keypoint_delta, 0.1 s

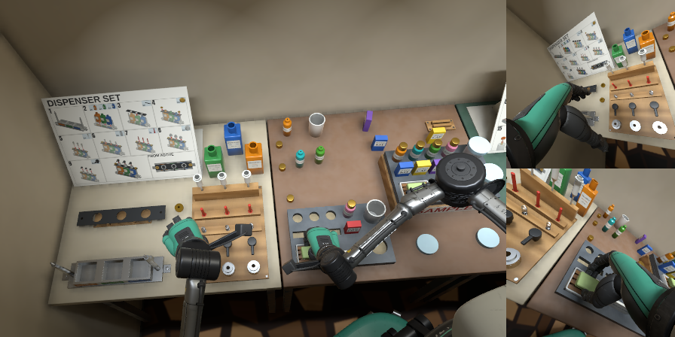R 100 999 311, -7 100 -1, -6 0 100, 28, tips 15 25 124, 24 68 126, 7 70 125, -10 43 56, -22 41 51. L -174 814 271, -1 100 0, 53 1 -85, 96, tips 15 12 123, 21 -106 124, 4 -106 125, -13 -107 122, -28 -104 102. Base. Camera 1056, -5 87 50, 100 6 0

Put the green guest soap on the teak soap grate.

R500504500500500514501500485t501511497i499493498m499496498r500500500l500500500 L500500500
